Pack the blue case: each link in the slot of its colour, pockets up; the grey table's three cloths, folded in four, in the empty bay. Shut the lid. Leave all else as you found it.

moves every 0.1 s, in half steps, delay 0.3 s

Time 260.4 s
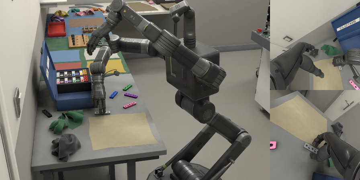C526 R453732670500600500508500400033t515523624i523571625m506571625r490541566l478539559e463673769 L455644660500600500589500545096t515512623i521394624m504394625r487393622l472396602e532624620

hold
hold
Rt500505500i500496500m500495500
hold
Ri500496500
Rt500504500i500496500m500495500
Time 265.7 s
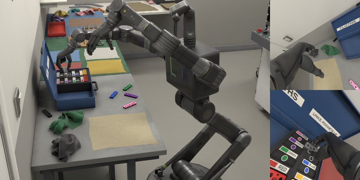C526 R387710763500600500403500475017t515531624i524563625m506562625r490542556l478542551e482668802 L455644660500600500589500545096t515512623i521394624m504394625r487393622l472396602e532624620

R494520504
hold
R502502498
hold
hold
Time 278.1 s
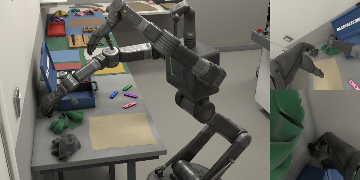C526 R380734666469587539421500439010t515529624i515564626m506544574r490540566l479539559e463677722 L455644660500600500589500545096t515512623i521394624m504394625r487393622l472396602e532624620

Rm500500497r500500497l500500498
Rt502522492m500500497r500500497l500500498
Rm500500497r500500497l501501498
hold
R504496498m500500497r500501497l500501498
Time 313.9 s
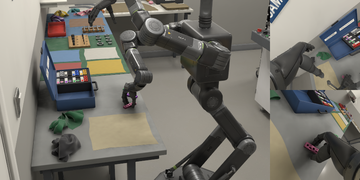C526 R489735690500600500435500576040t515519624i524574625m506575625r490540566l479539559e489660741 L458617682500600500598500520096t515512623i521394624m504394625r487393622l472396602e515614632

Rt500504500i500495500m500495500
Rt500504500i500495500m500495500
Rt500504500i500495500m500495500
Rt500504500i500495500m500495500
Rt500505500i500494500m500495500
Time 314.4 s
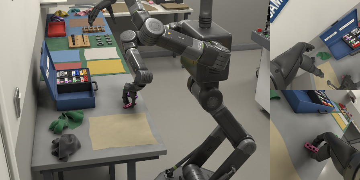C526 R489735690500600500435500576026t515525624i524566625m506567625r490540566l479539559e489660741 L458617682500600500598500520096t515512623i521394624m504394625r487393622l472396602e515614632

Rt500501500i499499500m500499500
Rt501508498i499497499m500497499r500500499l500500499
Rt501515495i498494497m500495497r500500497l501500498
Rt502519494i499491497m500493496l501501497
Rr500500497
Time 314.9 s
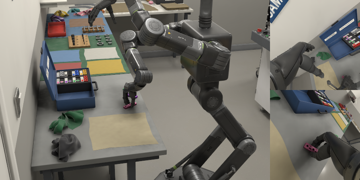C526 R489734690500600500435500576020t515527625i524561626m506562626r490540566l479539559e489660741 L458617682500600500598500520096t515512623i521394624m504394625r487393622l472396602e515614632

Ri499490497m500491497r500500497l501501497
Ri498490497r500500497
Rr500500497l500500498
Rm499491496r500500497l500500498
hold
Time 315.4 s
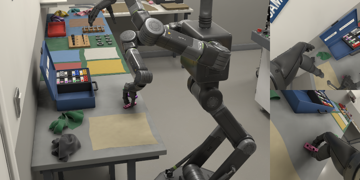C526 R489735690500600500435500576017t515529624i524561626m507562625r490540561l479540555e489660741 L458617682500600500598500520096t515512623i521394624m504394625r487393622l472396602e515614632

Rr500501498l500501498
hold
R502500500
Rr499501499l500501499
hold
hold
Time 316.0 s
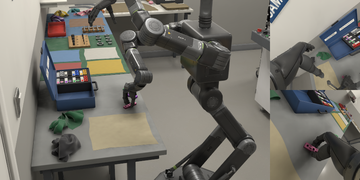C526 R489735690500600500435500576017t515529624i524561626m506561625r490541558l479541552e489660741 L458617682500600500598500520096t515512623i521394624m504394625r487393622l472396602e515614632

R502492500t502518495r500501499
R502482502
R496468504500498500500
R490458508500496500500e495466516
R473450517500490500500
R459446528500486500500
R444444537500480500500
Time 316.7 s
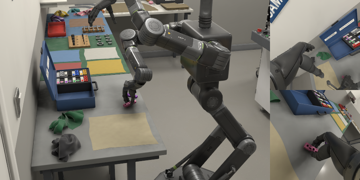C526 R488731691500600500435500576017t515529624i524561626m506561625r490542556l478542551e489658742 L458617682500600500598500520096t515512623i521394624m504394625r487393622l472396602e515614632

R436444543500478500500
R432444545500476500500
R430446547500476500500e517452571
R426456549500474502500e521460571
R424468551500472502500e523466567
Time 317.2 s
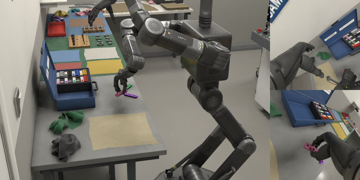C526 R475717699501600500424500565017t515529624i524561626m506561625r490542556l478542551e488646754 L458617682500600500598500520096t515512623i521394624m504394625r487393622l472396602e515614632

R422482552500470500500
R420488552500470500500
R417492554500470502500
R417494554500470502500
R417496554500470502500
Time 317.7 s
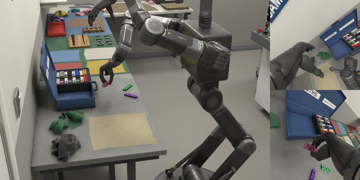C526 R455709712501600500410501545017t515529624i524561626m506561625r490542556l478542551e493637772 L458617682500600500598500520096t515512623i521394624m504394625r487393622l472396602e515614632

R417496554500470500500e519500531
R417494554500470500500e513500523
R418494552500470502500e509504514
R418496550498470502500e502510506
R416498548498472502500
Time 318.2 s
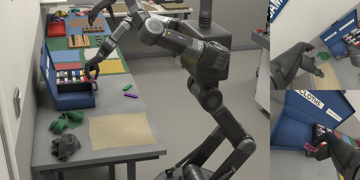C526 R433709725501600501402501519017t515529624i524561626m506561625r490542556l478542551e499638784 L458617683500600500598500520096t515512623i521394624m504394625r487393622l472396602e515614632

R412498540500476502500
R410500532500478502500
R411504526500482500500
R413506522500484500500
R429508515500488502500
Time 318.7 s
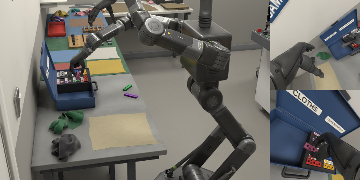C526 R410708738500600500400500495017t515529624i524561626m506561625r490542556l478542551e499640783 L458617683500600500598500520096t515512623i521394624m504394625r487393622l472396602e515614632

R450510510498492502500
R462508506498494502500
R470508503500494502500
R486508499e483526393
R500506496e491516434
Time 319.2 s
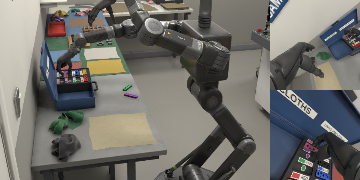C526 R391710743500600500401500484017t515529624i524561626m506561625r490542556l478542551e491649766 L458617682500600500598500520096t515512623i521394624m504394625r487393622l472396602e515614632

hold
hold
R506494500500500500500
hold
hold
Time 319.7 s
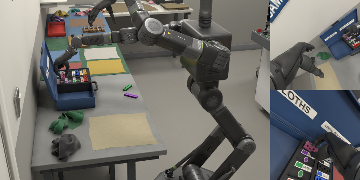C526 R387712743500600500402500482017t515529624i524561626m506561625r490542556l478542551e488654748 L458617682500600500598500520096t515512623i521394624m504394625r487393622l472396602e515614632

hold
hold
R506498496
R508500498
R508500498
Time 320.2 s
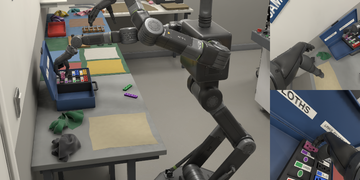C526 R387712744500600500402500482017t515529624i524561626m506561625r490542556l478542551e488654748 L458617682500600500598500520096t515512623i521394624m504394625r487393622l472396602e515614632

R506498498
hold
hold
hold
hold
R506494498e501506522 L504504498e496514508
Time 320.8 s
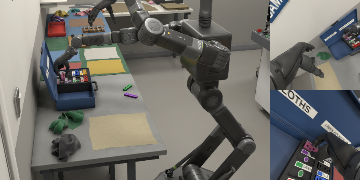C526 R388713743500600500402500482017t515529624i524561626m506561625r490542556l478542551e489655748 L458617682500600500598500520096t515512623i521394624m504394625r487393622l472396602e515614632

Re502514538 L502512498e491532516
R506494500e502520544 L502524498e489548520
Re500522538 L502530498e489548516
Re501522532 L504534498e492544506
R506494496e499522528 L504534496e494538500
Re499522522 L504534496e494532498
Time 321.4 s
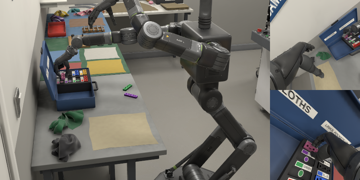C526 R388713743500600500402500482017t515529624i524561626m506561625r490542556l478542551e489657755 L458620683500600500598500520096t515512623i521394624m504394625r487393622l472396602e514620634

R506498498e497522518 L504530496e496528498
Re498516510 L504522498e498520498
Re498510504 L504512498e498512500
Le500500502
hold
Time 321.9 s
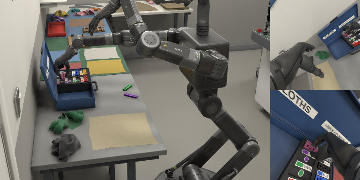C526 R388713743500600500402500482017t515529624i524561626m506561625r490542556l478542551e489663762 L458629682500600500598500520096t515512623i521394624m504394625r487393622l472396602e512630633

L504498498
hold
Rt501518495i499492498
hold
R500502498
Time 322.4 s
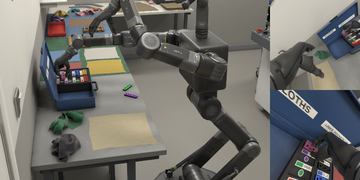C526 R388712743500600500402500482017t515529624i524561626m506561625r490542556l478542551e488664764 L458630682500600500598500520096t515512623i521394624m504394625r487393622l472396602e512631633

R498508498
R496512498
R494512498
R494512498
R496514498
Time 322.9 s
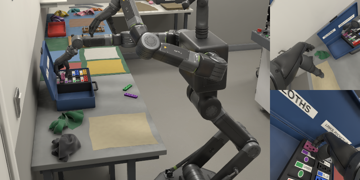C526 R387714743500600500402500482017t515529624i524561626m506561625r490542556l478542551e488664762 L458630683500600500598500520096t515512623i521394624m504394625r487393622l472396602e512631633

R500514500
R502512500
R504506498
hold
hold
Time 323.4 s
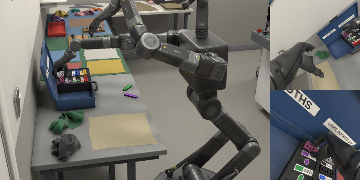C526 R385718743500600500402500482017t515529624i524561626m506561625r490542556l478542551e487665754 L458631682500600500598500520096t515512623i521394624m504394625r487393622l472396602e512631633

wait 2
R506498496
R508500496500502500500
hold
R506502500
hold
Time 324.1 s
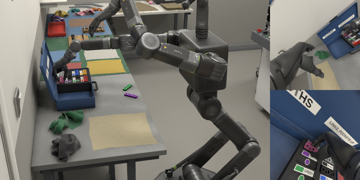C526 R385719743500600500402500482017t515529624i524561626m506561625r490542556l478542551e486666752 L458631683500600500598500520096t515512623i521394624m504394625r487393622l472396602e512631633

hold
hold
L502498498
Rt503518495i498492497m499492497
R506502500502502500500
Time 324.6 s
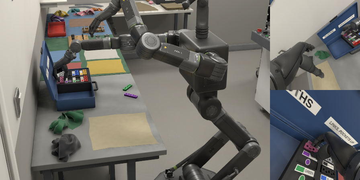C526 R385719743500600500402500483017t514529624i524561626m506561625r490542556l478542551e487666754 L458631682500600500598500520096t515512623i521394624m504394625r487393622l472396602e512631633

hold
R506502502
R506502502500502498500
hold
hold
hold
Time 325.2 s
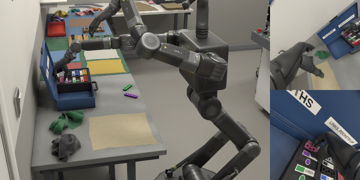C526 R385719743499600500401499483017t515529624i524561626m506561625r490542556l478542551e487666755 L458631683500600500598500520096t515512623i521394624m504394625r487393622l472396602e512631633

hold
R506500502
R506500502502500500500
hold
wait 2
R506500502500500500500t501509498i500495499m500496499
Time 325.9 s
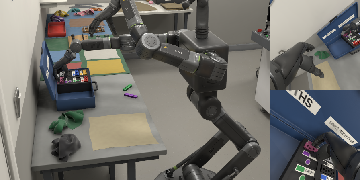C526 R385719743500600500401500484017t515529624i524561626m506561625r490542556l478542551e487666755 L458631682500600500598500520096t515512623i521394624m504394625r487393622l472396602e512631633

Rt500499500i500499500m500499500
Ri500501500m500501500
Rt500499500i499502500m500502500
Rt500499500i500503500m500503500
R504500500t500497500i500503500m500503500
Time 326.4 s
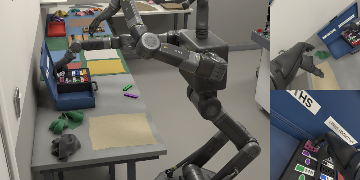C526 R385719743500600500401500484019t515528625i524562626m506562626r490542556l478542551e487666756 L458630683500600500598500520096t515512623i521394624m504394625r487393622l472396602e512631633

Rt500493500i500509500m500508500r500499502l500499501
Rt500492500i500510500m500509500r500498506l500498505
Rt500493500i500510500m501510500l500499504
Rt500498499i500505499m501510500r500499503l500499503
Rt500502500m501509501r500500502l500500502
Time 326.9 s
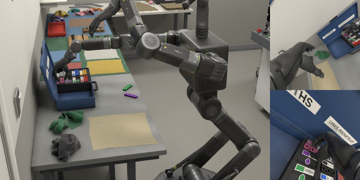C526 R385719744500600500401500484027t515524625i524567626m506565625r490542557l478541552e487666756 L458630683500600500598500520096t515512623i521394624m504394625r487393622l472396602e512631633

Rt500503500r500500502
Rl501500502
Ri500503501m500507502r500500502
Rt500501500r500500502l501500502
R502498498t500503500m500505502r500500502l500499502
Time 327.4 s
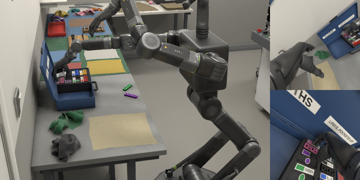C526 R386719744500600500401500484033t515522624i524571624m506570624r490540563l478540557e487666756 L458630683500600500598500520096t515512623i521394624m504394625r487393622l472396602e512631633

R502490498t501509498i500499500m500500501r499500500l500499500
R502480500t501514497i500496500m500496500r500500497l500500497
R508466506500498500500t500498500i500499501m500500501r500500501l500500501
R519456515
R529452523500496500500r500500502l500500502
R533454528500496500500
R527464523500496500500l501500500
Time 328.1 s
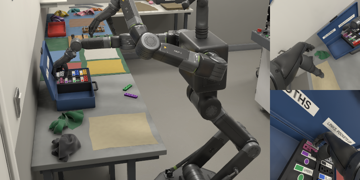C526 R385716744500600500401500483021t516533622i523569625m506568625r490540564l478539557e487665758 L457631682500600500598500520096t515512623i521394624m504394625r487393622l472396602e512631633

R519478515
R512490507500498498500
hold
hold
hold
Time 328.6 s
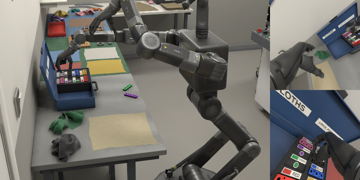C526 R391707750499600500402500481032t515524624i523570626m506570625r490540566l479539560e491663772 L458630683500600500598500520096t515512623i521394624m504394625r487393622l472396602e512631633

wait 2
R502496498
R502494496
hold
R504496498
hold
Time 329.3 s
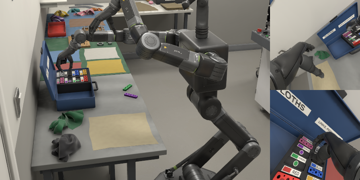C526 R392707751500600500402500480032t515524624i523570626m506570625r490540566l479539560e491663773 L458631683500600500598500520096t515512623i521394624m504394625r487393622l472396602e512631633

hold
R518496493500496502500t500496501i500504500m500504500e509498522
R535494488500492500500e522498541
R553492484500488500500t500496500e531500557
R567494479500486500500e535502562
R583494474500482500500
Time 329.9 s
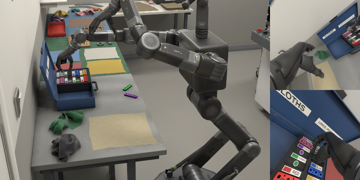C526 R392707750500600500402500479033t515523624i523571626m506571625r490540566l479539560e492662774 L458631682500600500598500520096t515512623i521394624m504394625r487393622l472396602e512631633

R596492468500478500500
R602490467500476498500
R602490467498476498500
R600492467498476498500
R600496469500476498500
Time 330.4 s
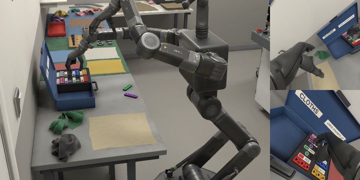C526 R410706745499600501406499466040t515519624i523574626m506574625r490540566l479539560e502663791 L458630683500600500598500520096t515512623i521394624m504394625r487393622l472396602e512631633

R598502466500476498500
R598510466500476498500e538496534
R598516466500474498500
R598520466498474500500
R596522466498474500500
